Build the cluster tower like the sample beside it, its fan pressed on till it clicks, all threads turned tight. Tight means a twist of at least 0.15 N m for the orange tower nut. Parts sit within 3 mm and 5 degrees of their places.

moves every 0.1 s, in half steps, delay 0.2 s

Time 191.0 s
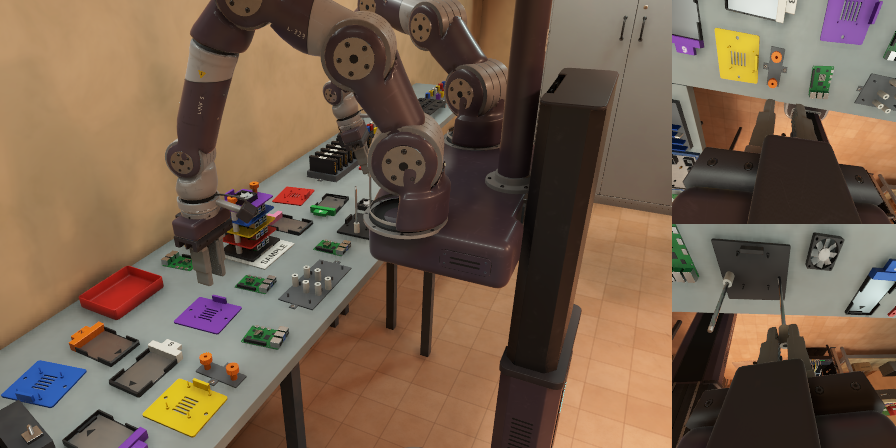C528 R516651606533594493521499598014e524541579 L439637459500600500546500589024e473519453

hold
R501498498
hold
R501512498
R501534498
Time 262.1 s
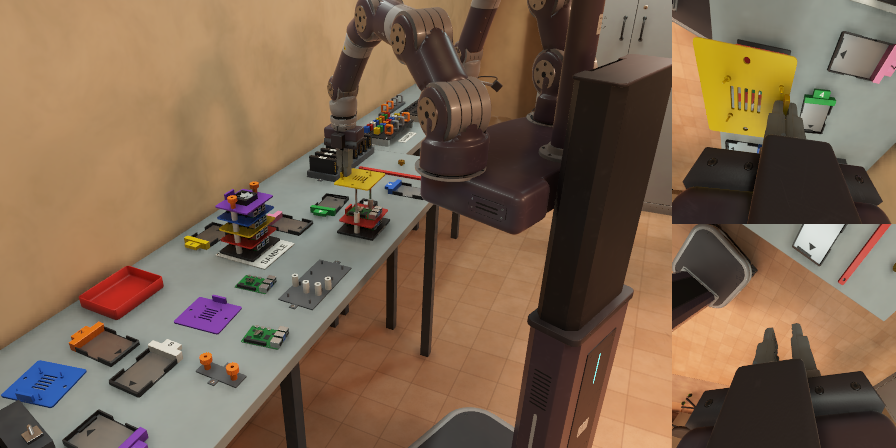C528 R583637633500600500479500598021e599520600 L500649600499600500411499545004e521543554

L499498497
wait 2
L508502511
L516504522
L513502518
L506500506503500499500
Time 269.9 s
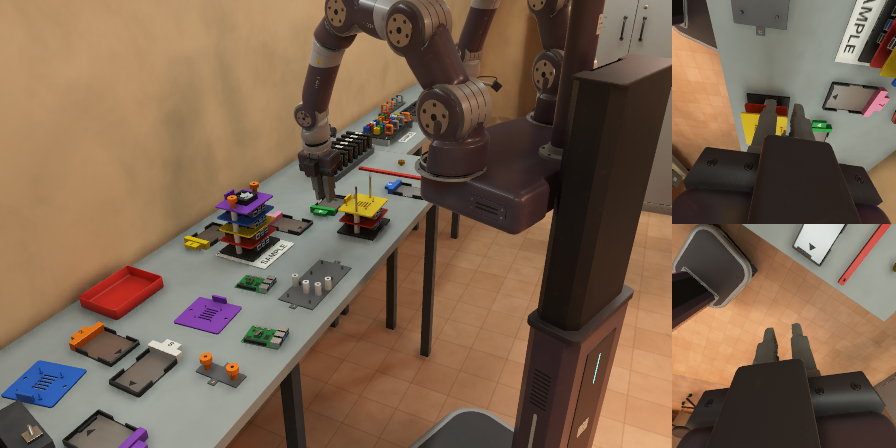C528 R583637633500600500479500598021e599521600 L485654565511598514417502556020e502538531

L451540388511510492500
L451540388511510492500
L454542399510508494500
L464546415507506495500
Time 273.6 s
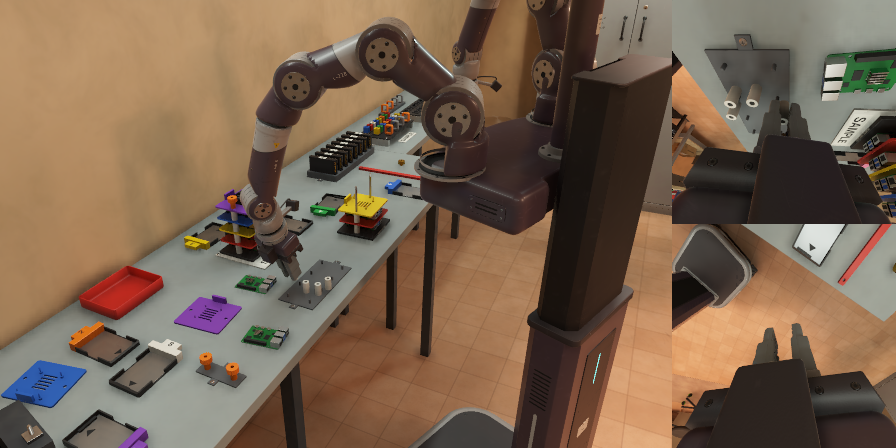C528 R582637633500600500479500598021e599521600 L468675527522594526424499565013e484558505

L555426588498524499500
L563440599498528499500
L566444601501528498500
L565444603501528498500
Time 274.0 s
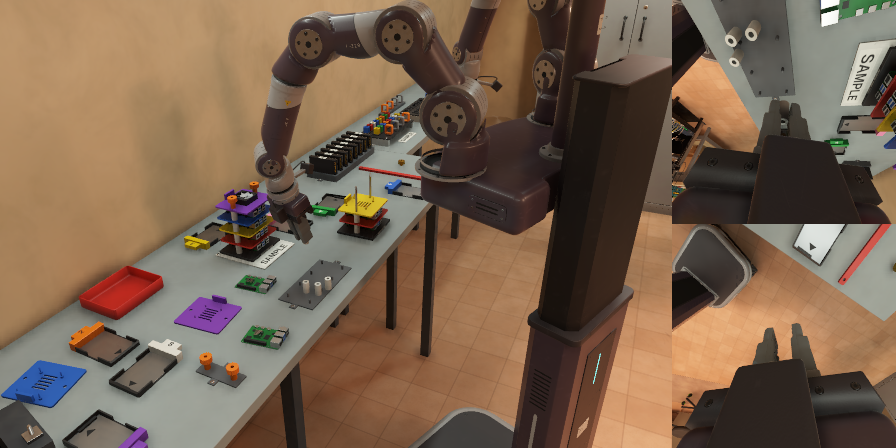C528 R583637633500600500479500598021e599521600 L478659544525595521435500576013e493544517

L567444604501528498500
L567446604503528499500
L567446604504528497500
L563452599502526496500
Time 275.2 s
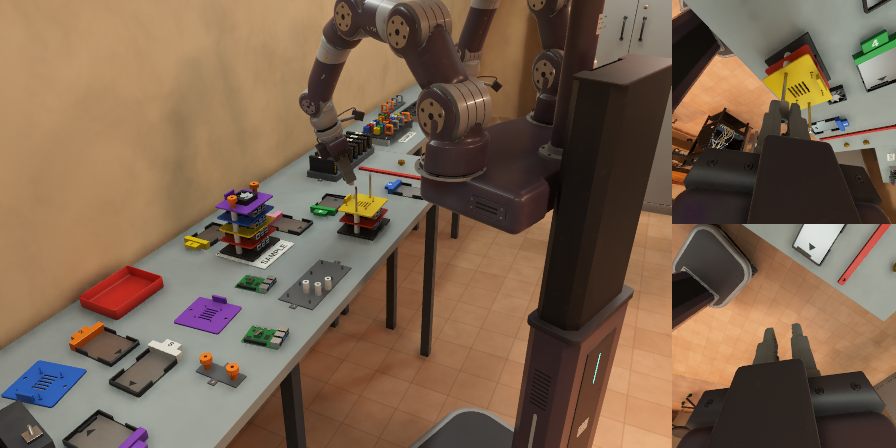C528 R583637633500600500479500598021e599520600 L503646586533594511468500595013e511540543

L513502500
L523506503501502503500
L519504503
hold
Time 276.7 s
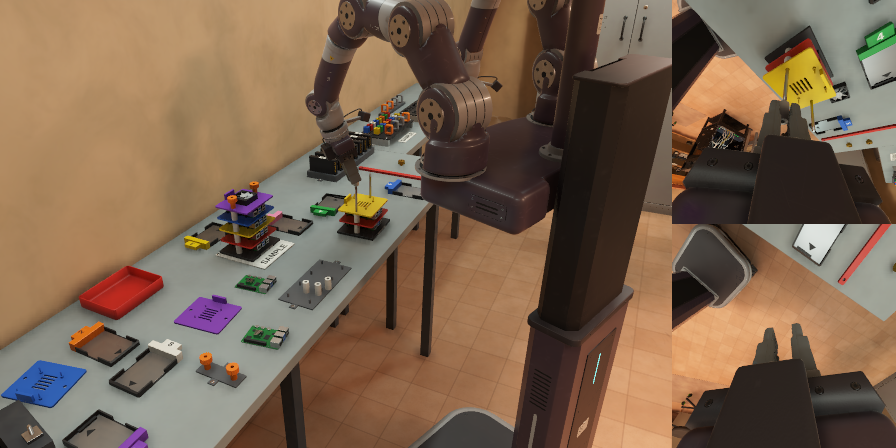C528 R583637633500600500479500598021e599521600 L506647586532594511469499595013e513540543

L501510498
L502510496
L502510496
L499508497
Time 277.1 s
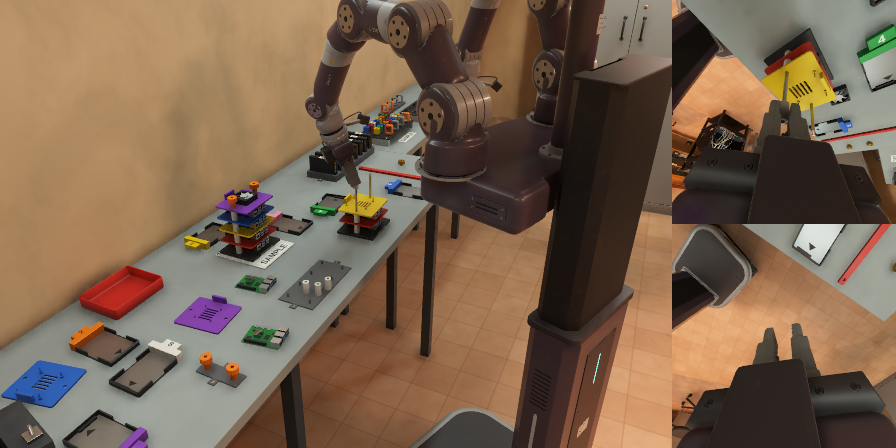C528 R583637633500600500479500598021e599521600 L506650586532594511469500595013e513541544

L501498498
hold
hold
hold
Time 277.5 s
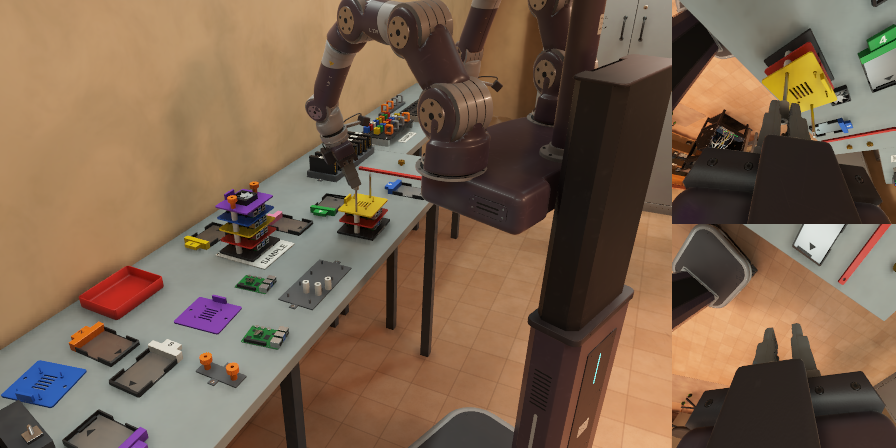C528 R583638633500600500479500598021e599521600 L506650586532594511469499595013e512542544

hold
hold
L499498497
L499498497500498500500
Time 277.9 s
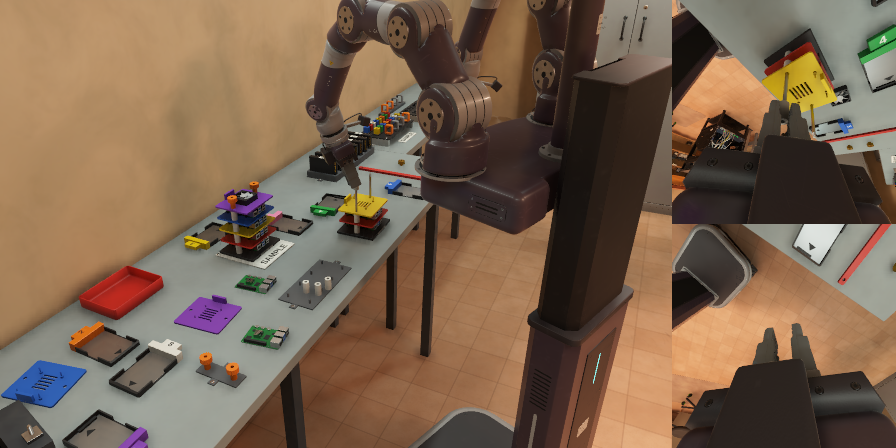C528 R583637633500600500479500598021e599520600 L506650586532594511469499595013e513542544

L500498496
L502500496
L501500498
hold
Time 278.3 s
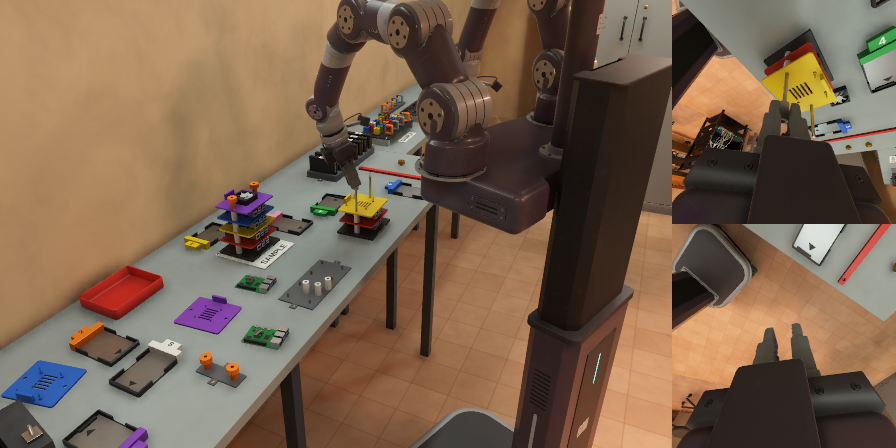C528 R583637633500600500479500598021e599521600 L506650586532594511468499595013e512542544

L499500497
hold
L502500496
L501500498
L498500499
L498502499
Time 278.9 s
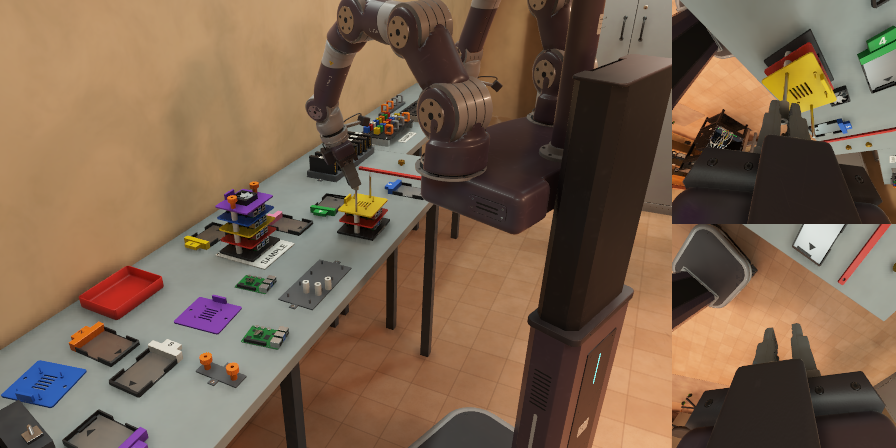C528 R583637633500600500479500598021e599521600 L506650586532594511468499595013e512542544

L501506498
L502506496
L501498498
hold
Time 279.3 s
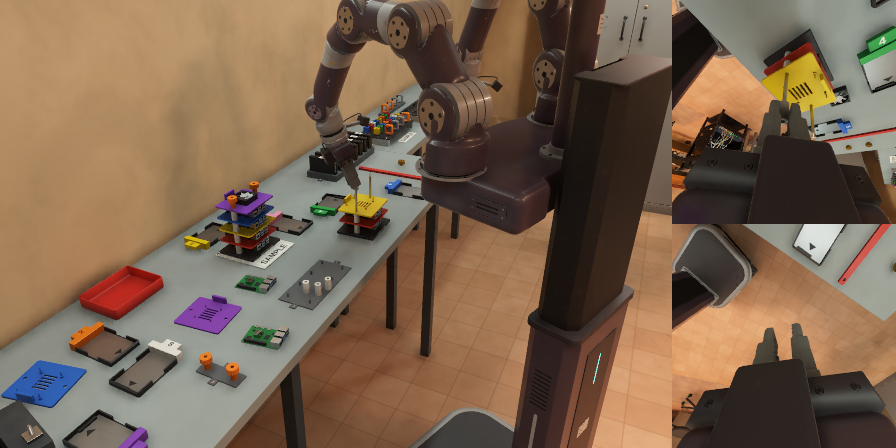C528 R583637633500600500479500598021e599521600 L506650586532594511468499595013e512542544

hold
L499498497
hold
hold
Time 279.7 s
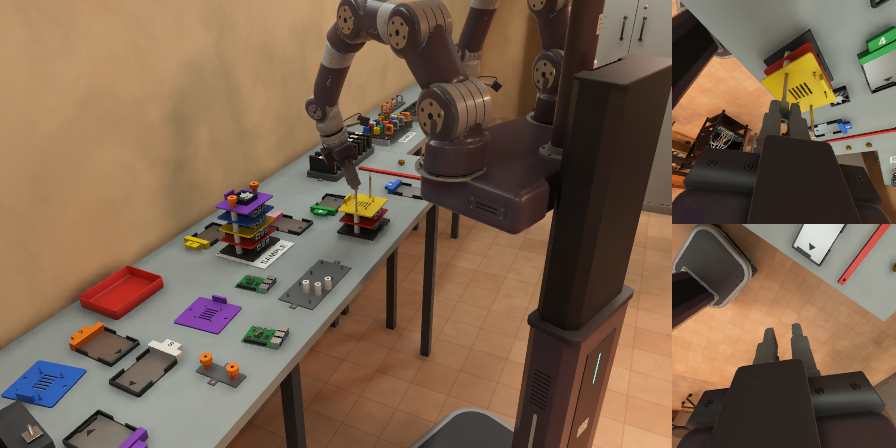C528 R583637633500600500479500598021e599521600 L506650587532594511468500595013e512542544

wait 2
L501498498
L501500498
L501502498
L501504498
L501506498
L501498498
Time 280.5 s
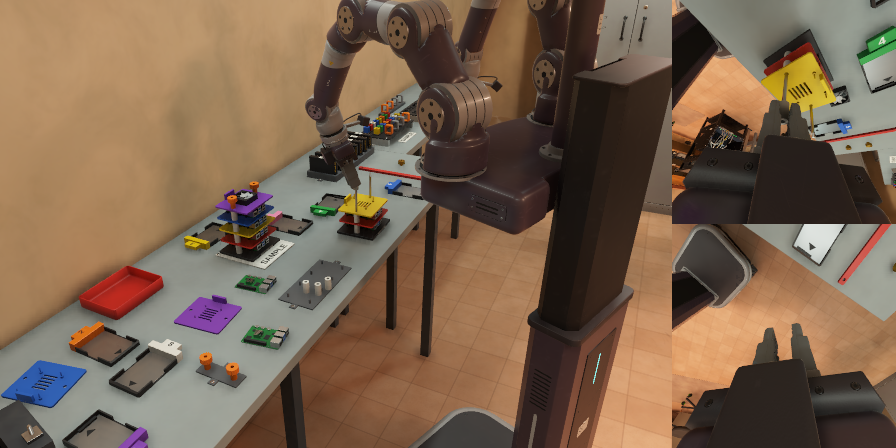C528 R583637633500600500479500598021e599521600 L506650587532594511468500595013e512542544

hold
hold
hold
hold
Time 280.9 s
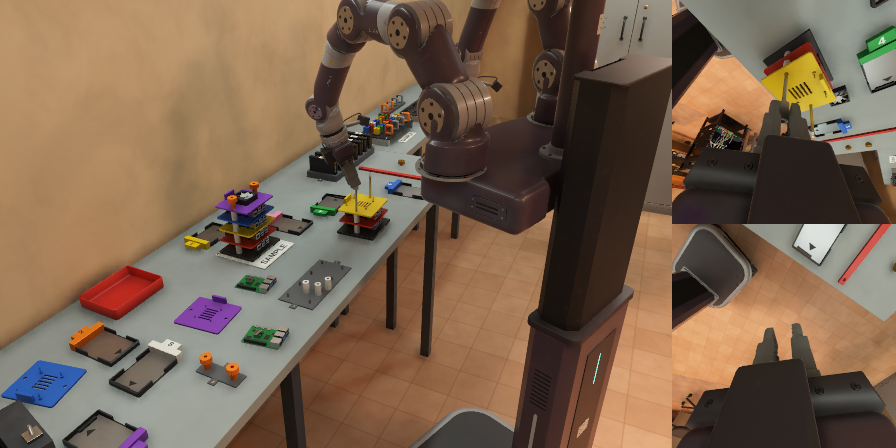C528 R583638633500600500479500598021e599521600 L506650587532594511468500595013e512542544

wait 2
L500500496
hold
L501500498
hold
L498498499
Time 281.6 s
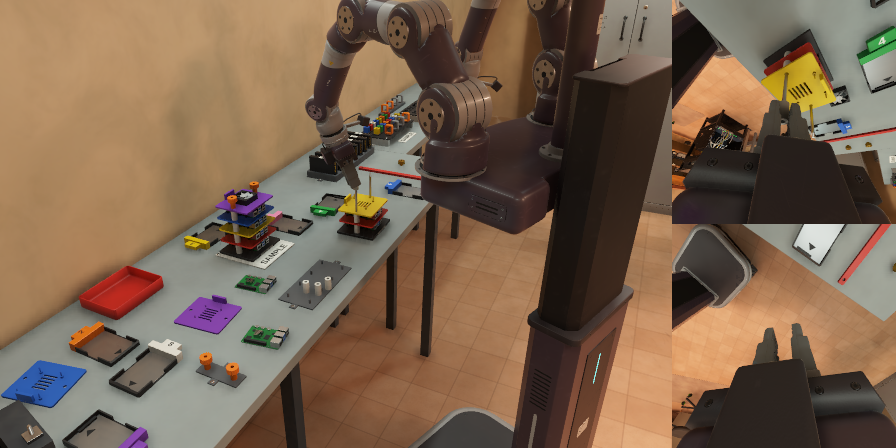C528 R583637633500600500479500598021e599521600 L506650586532594511468499595013e512542544

hold
L501498498
hold
L498498499
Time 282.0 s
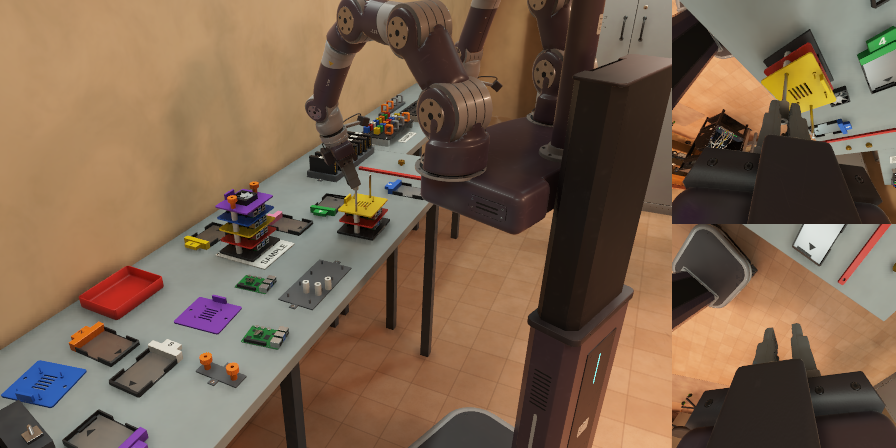C528 R583637633500600500479500598021e599521600 L506650587532594511468500595013e512542544

L498500499
L499504497
hold
L499502497
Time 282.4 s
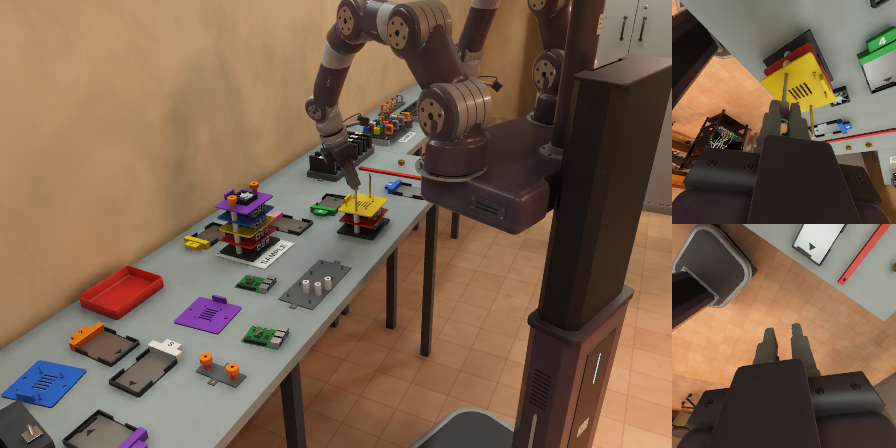C528 R583637633500600500479500598021e599521600 L506650587532594511468500595013e512542544

hold
hold
hold
L499516497
L499534497
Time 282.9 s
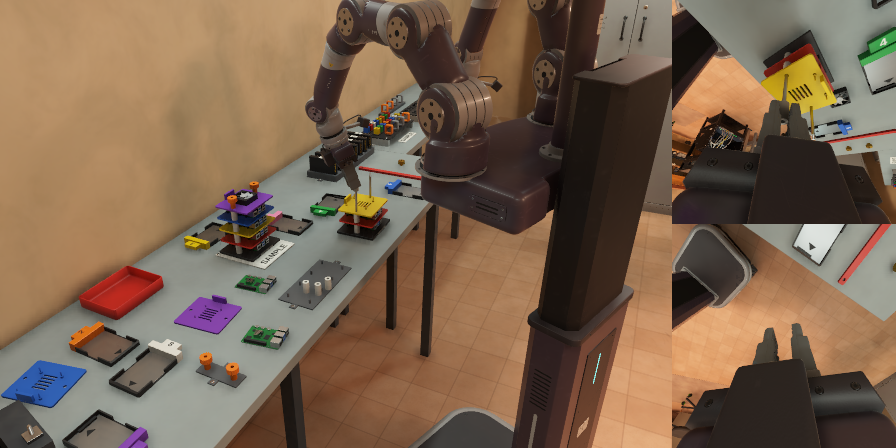C528 R583637633500600500479500598021e599521600 L506651587532594511468500595013e512543544

L499554497
L499562497
L501552498
L501534498
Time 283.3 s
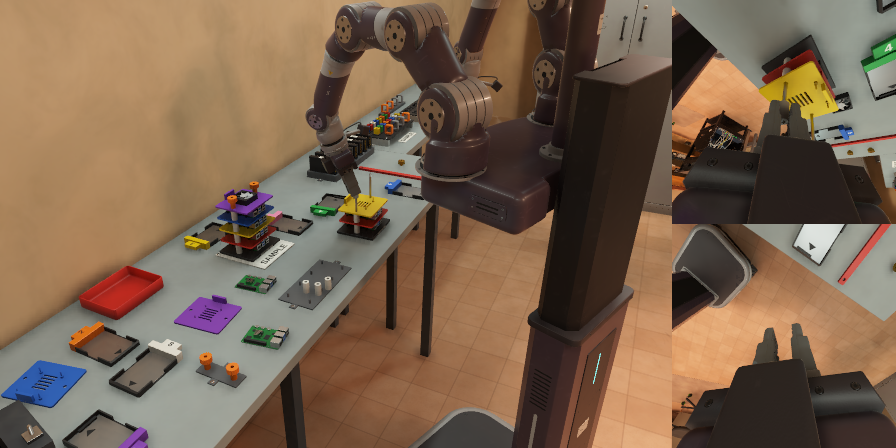C528 R583637633500600500479500598021e599521600 L506659587532594511468500595013e510551547

L499516497
hold
L501498498
hold
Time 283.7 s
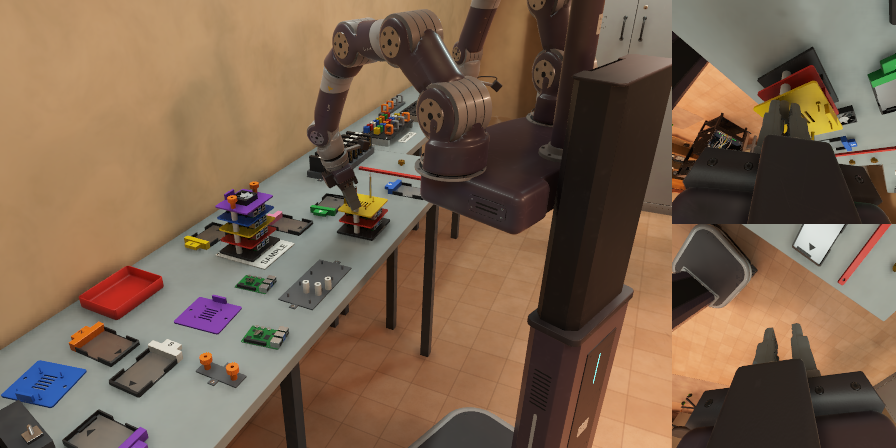C528 R583637633500600500479500598021e599520600 L506666587532594511468500595013e510555548

hold
hold
L501498498500500500510
L501498498500500500508
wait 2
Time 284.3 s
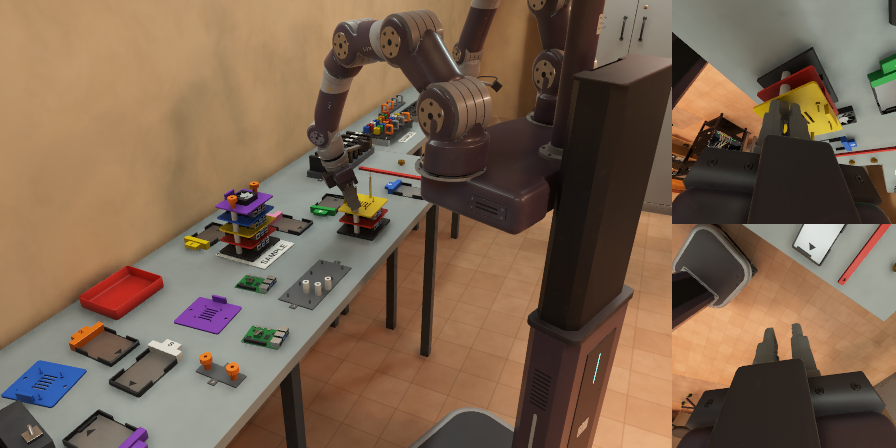C528 R583637633500600500479500598021e599521600 L506666587532594511468500595023e510554548

L499482497
L499450497
L499414497
L502388496
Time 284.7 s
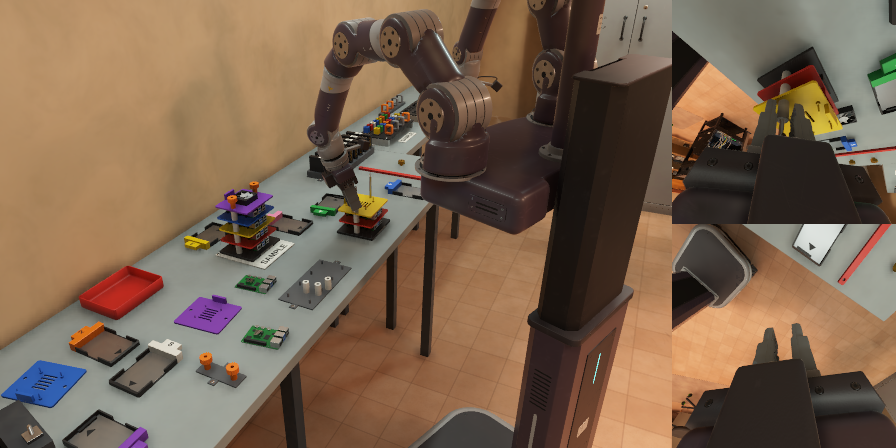C528 R583637633500600500479500598021e599521600 L506664587532594511468500595021e510551547

L491400475500504500500
L472442438498508499500
L456492404498510499500
L447528390499512497500
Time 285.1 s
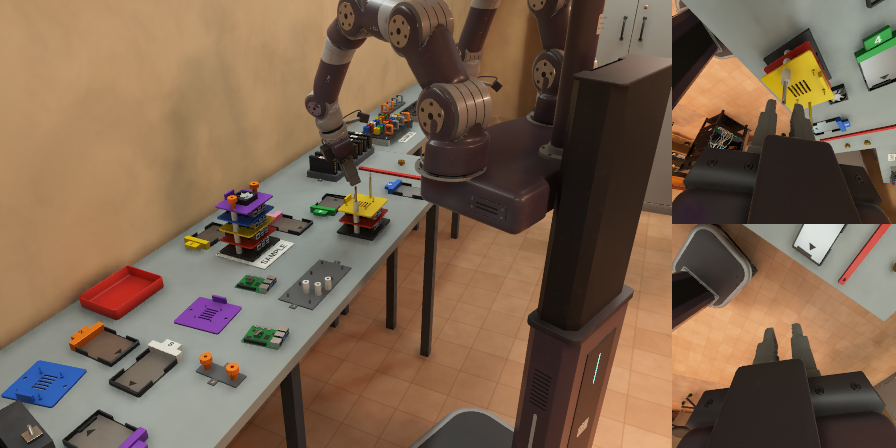C528 R583637633500600500479500598021e599521600 L504644584531594511470499595021e512536540

L447546388499512497500
L449552384498512499500
L450550385497512501500
L450550385497512501500
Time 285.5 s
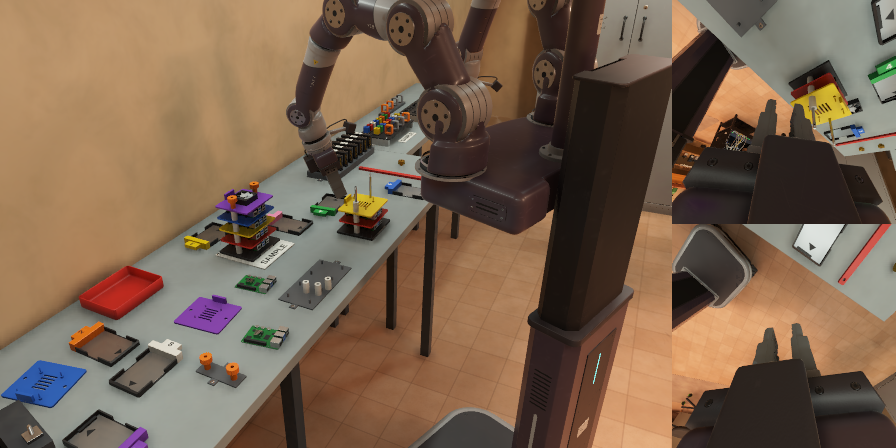C528 R583637633500600500479500598021e599521600 L494650562533594509477499597021e502539530

L448552386500512500500
L448554386500512500500
L449552391499512502500
L455550401497510501500
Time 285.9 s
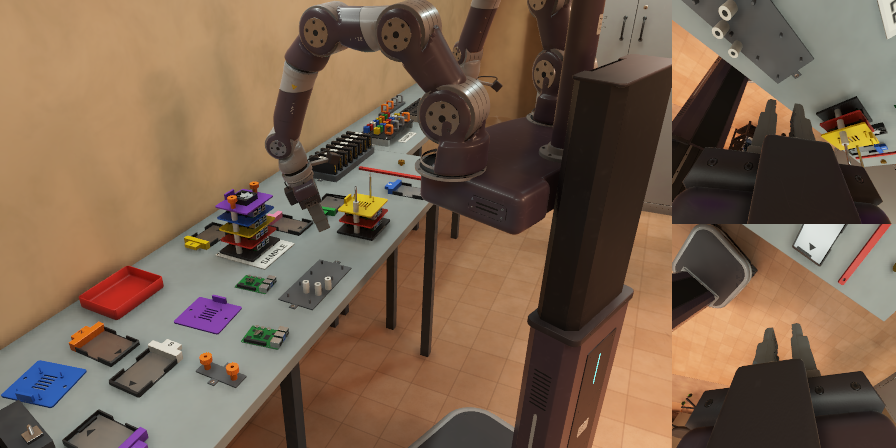C528 R583637633500600500479500598021e599521600 L483661539534594506485499599021e491547518

L467548426497508501500
L482548454
L493538478
L499520493
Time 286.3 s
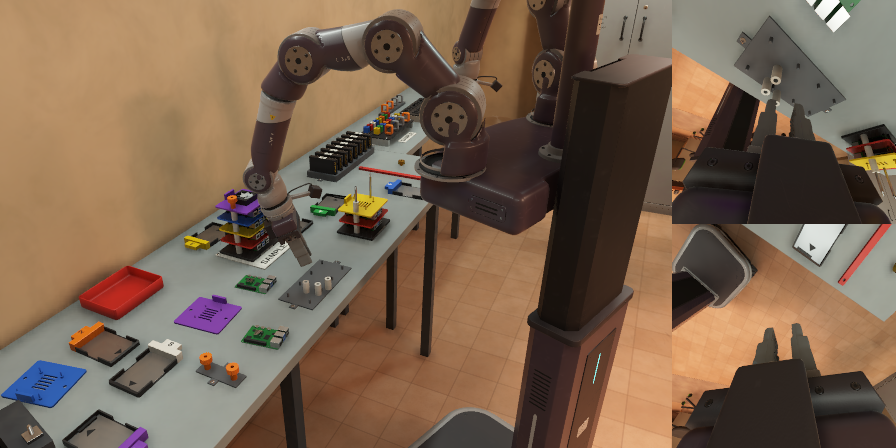C528 R583637632500600500479500598021e599521600 L475671521535594504491499600021e484556510

hold
hold
hold
hold
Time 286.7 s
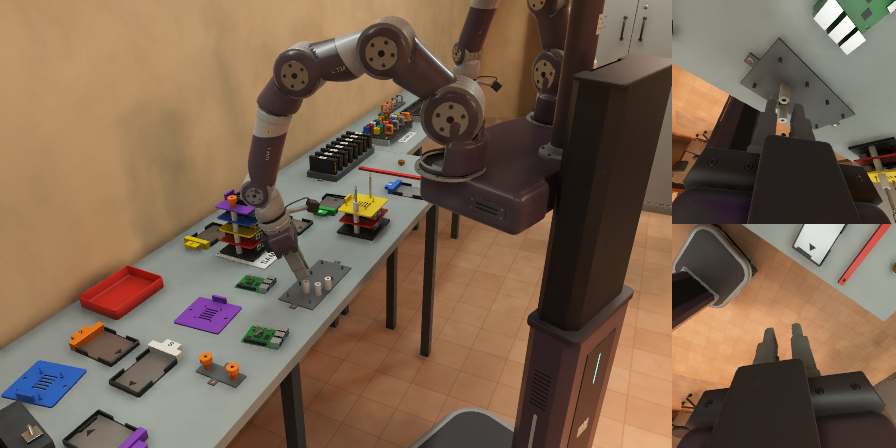C528 R583637633500600500479500598021e599521600 L474675519534594503491500600021e483558509

hold
L502498501
hold
hold
hold
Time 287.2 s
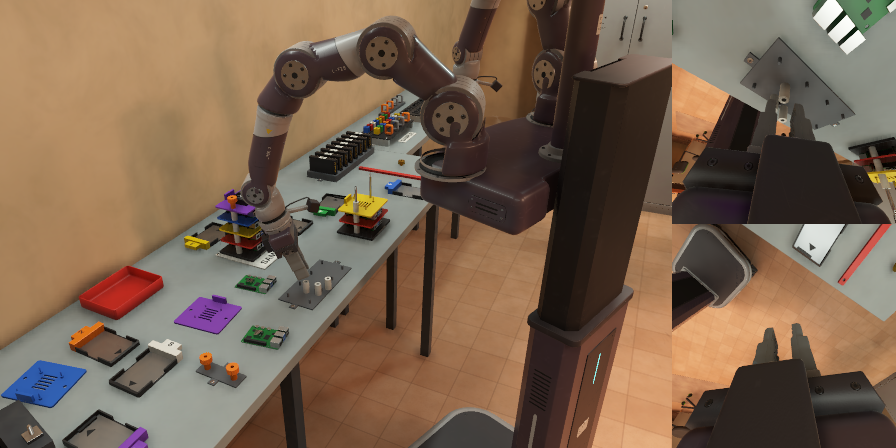C528 R583637633500600500479500598021e599521600 L474675520534594503491500600021e483558510

L501520498
L501540498
L504544497
L501532498
L501518498
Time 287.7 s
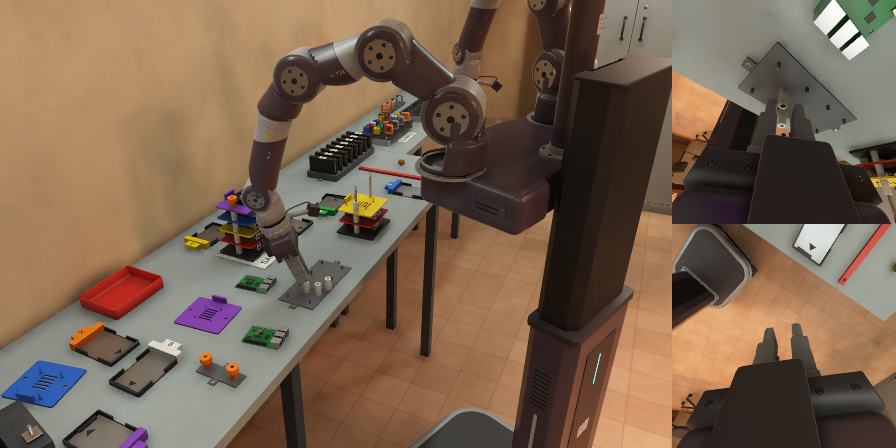C528 R583637633500600500479500598021e599521600 L474681520534594503491500600021e482564510

hold
L503498499
hold
L503498499500500500479
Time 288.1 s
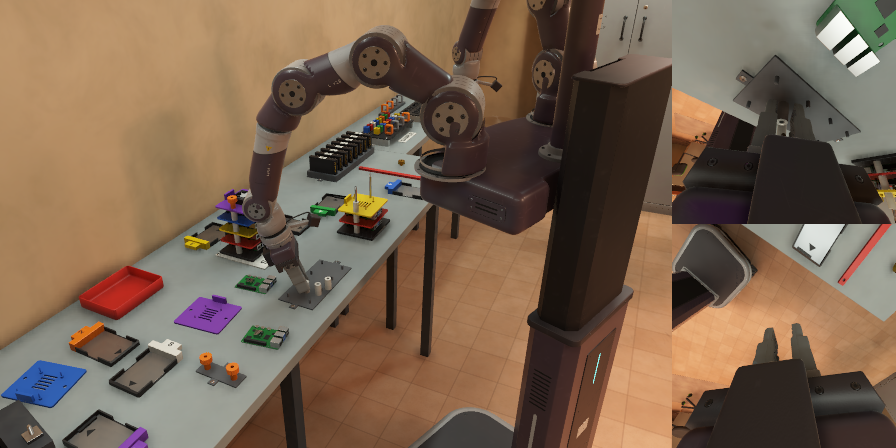C528 R583637633500600500479500598021e599521600 L474684519534594503491500600021e482566510

hold
hold
hold
L503494499
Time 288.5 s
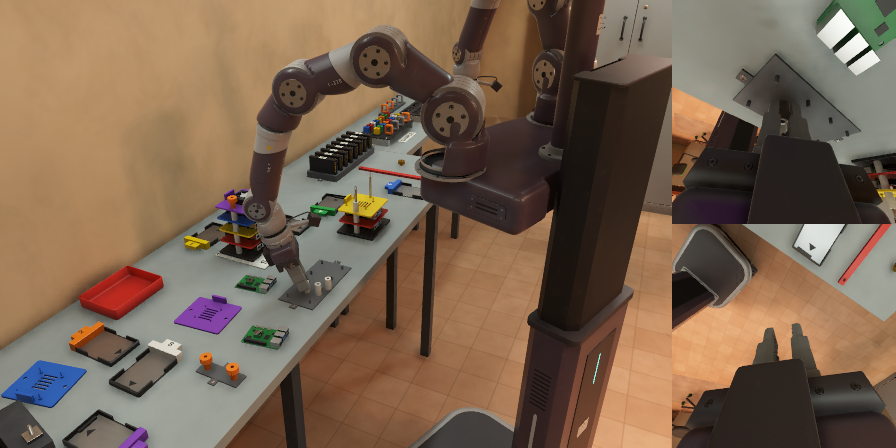C528 R583637633500600500479500598021e599521600 L474684519534594503491500600013e482566510

L503468499
L502438501
L507410513
L515400531501498498500
L531412562501496498500
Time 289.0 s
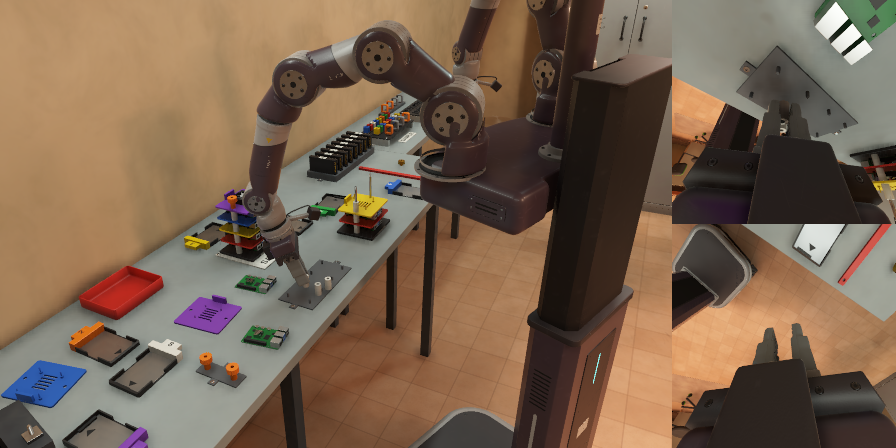C528 R582637633500600500479500598021e599521600 L474676520533594503491500600013e484556510

L544436587501494498500
L548452601500492500500
L550458606500490500500
L550458606501490498500
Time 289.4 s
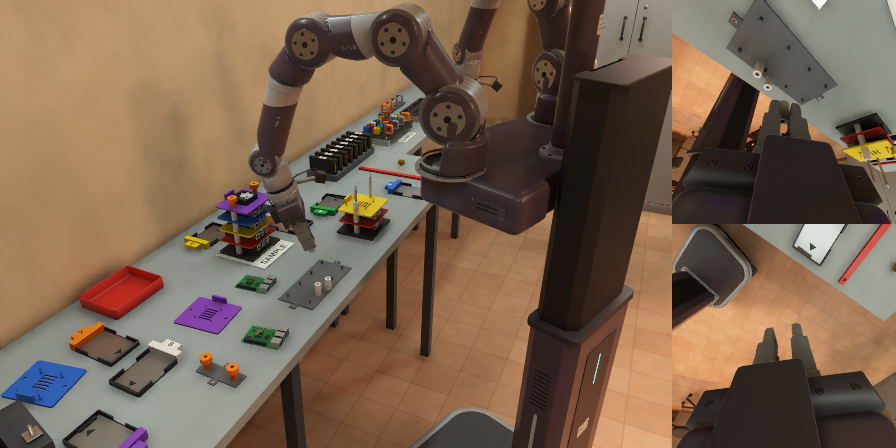C528 R583637633500600500479500598021e599521600 L481660534533594504488500599013e493543519

L551456604501490498500
L551456604503492499500
L551458604503492499500
L552458607503490499500
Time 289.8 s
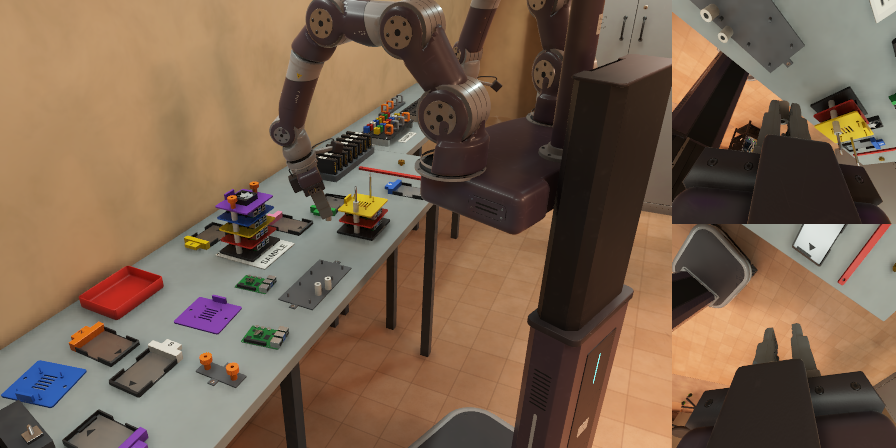C528 R583637633500600500479500598021e599521600 L491651556533594505482501598013e502538530

L550458606501490498500
L551456609501492498500
L552458607503492499500
L552460607503490499500
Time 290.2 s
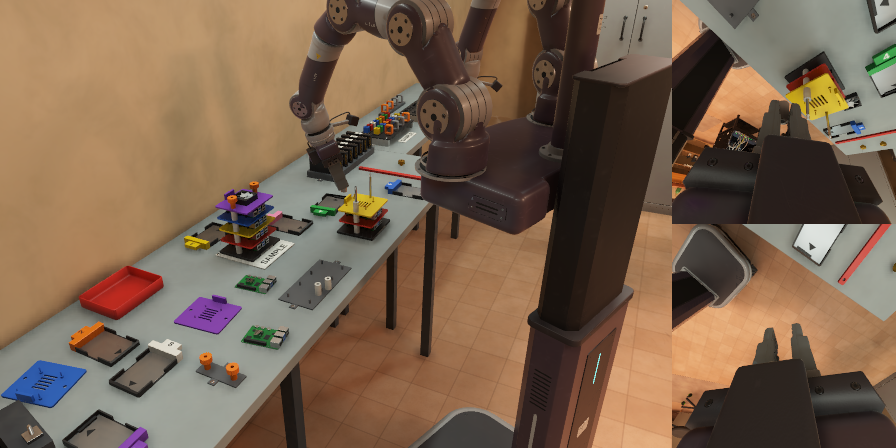C528 R583637633500600500479500598021e599521600 L501643578533594507476501597013e511535540

L549470603503490499500
L542502586
L531538564503496499500
L516554534501496498500
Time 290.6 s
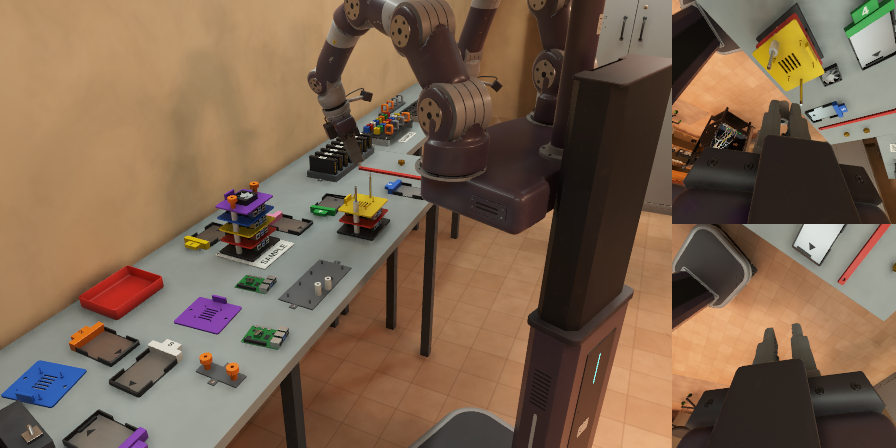C528 R583637633500600500479500598021e599520600 L511636600532594510471500596013e518538549

L505548512
L500528500
hold
hold
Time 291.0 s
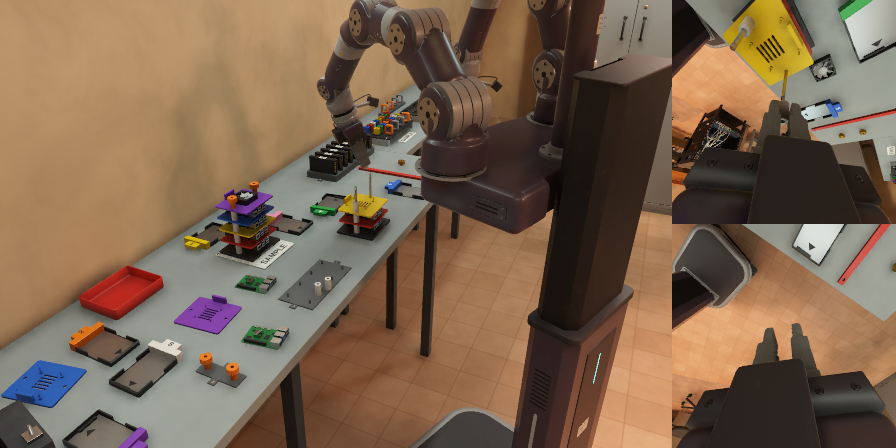C528 R583638633500600500479500598021e599520600 L514646606533594510469501595013e518546553

hold
L513504500502500501500
L523506503502502501500
L520504501
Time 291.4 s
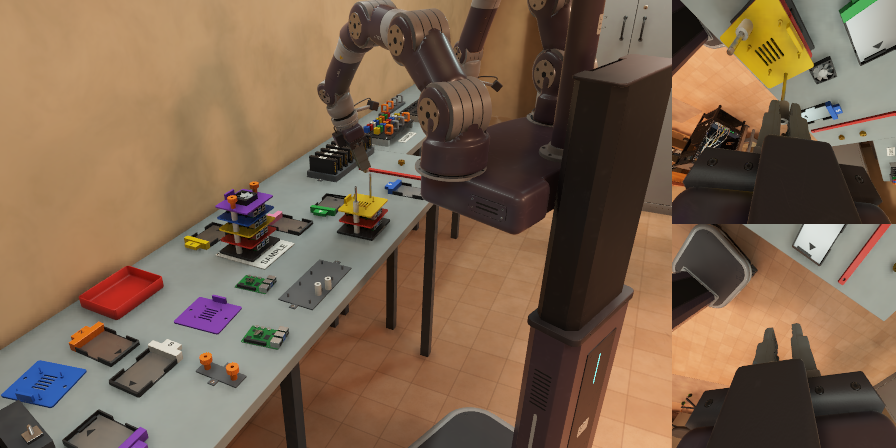C528 R583637633500600500479500598021e599521600 L514646606533594511469500595013e518546554

hold
hold
hold
hold
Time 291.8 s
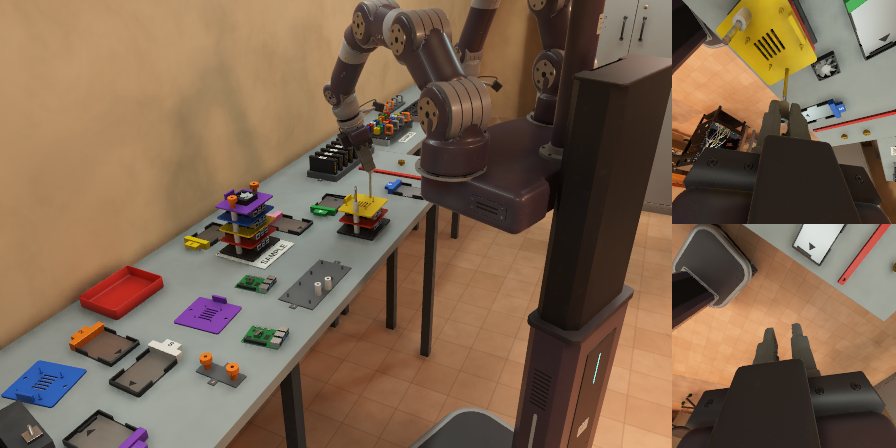C528 R583637633500600500479500598021e599520600 L517647607532594511470500595013e520546554

hold
L500498496
hold
hold
L499498497
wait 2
L499500497
L499504497
L499510497
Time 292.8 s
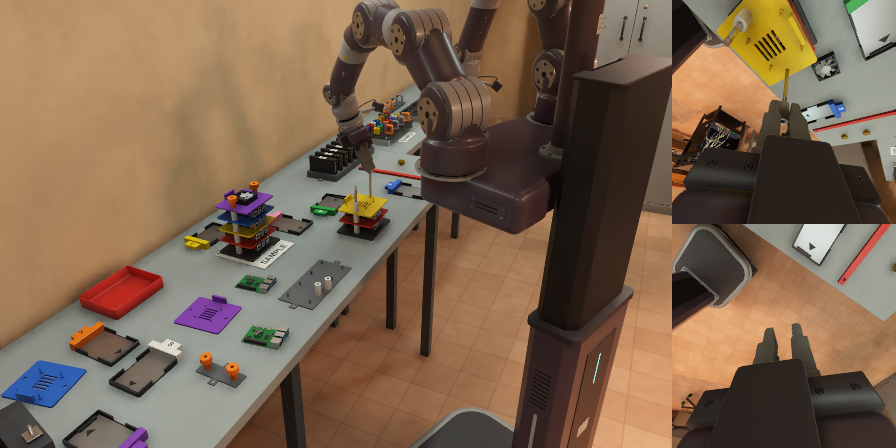C528 R583637633500600500479500598021e599521600 L517647607532594511470500595013e520546554

L502512496
L502510496
L499510497
L499508497
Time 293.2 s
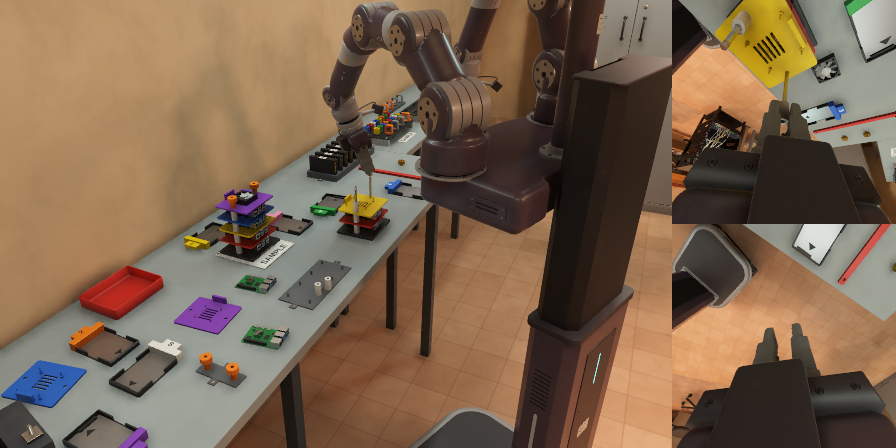C528 R583637633500600500479500598021e599520600 L517649607532594511470500595013e519548555

hold
hold
hold
L502516496
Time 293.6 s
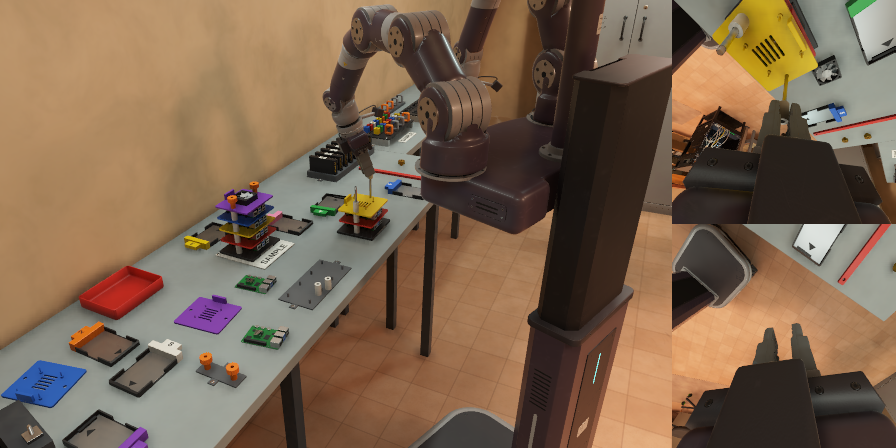C528 R583637633500600500479500598021e599520600 L517651607532594511470500595013e519549555

L501536498
L499554497
L499560497
L499552497503500499500
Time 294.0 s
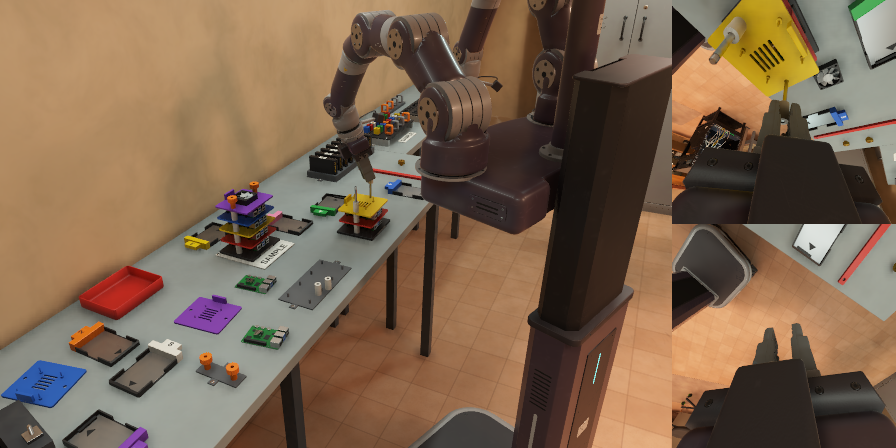C528 R583637633500600500479500598021e599520600 L517658607533594510470500595013e518554556

L501536498
L500516496
hold
hold
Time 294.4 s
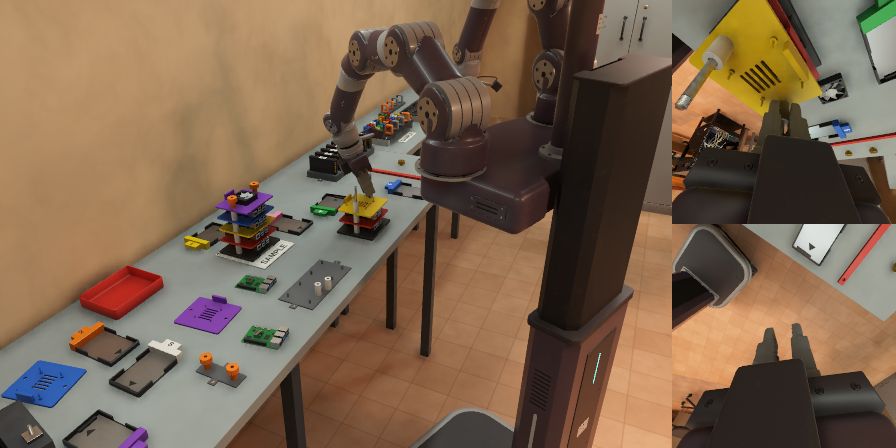C528 R583637633500600500479500598021e599520600 L517666607533594511470499595013e518561558

L501498498
L501498498500500500510
L499498497500500500507
hold
hold
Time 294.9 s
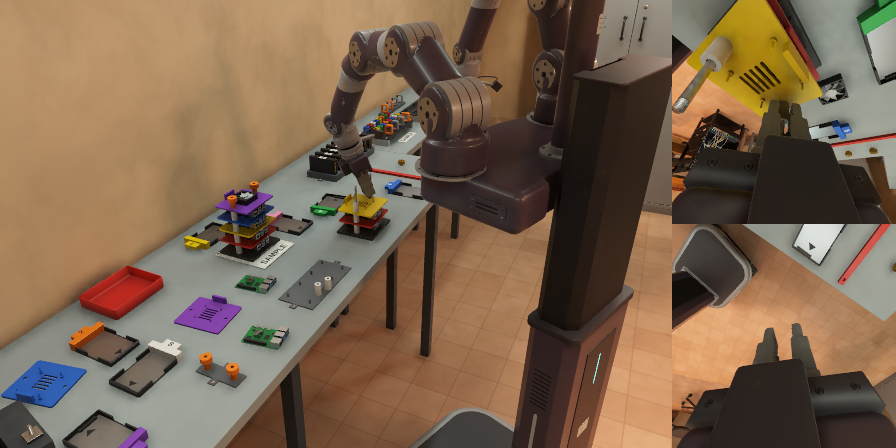C528 R583637633500600500479500598021e599520600 L517666607533594511470499595022e518561558

L501494498
L501468498
L501436498
L499402497
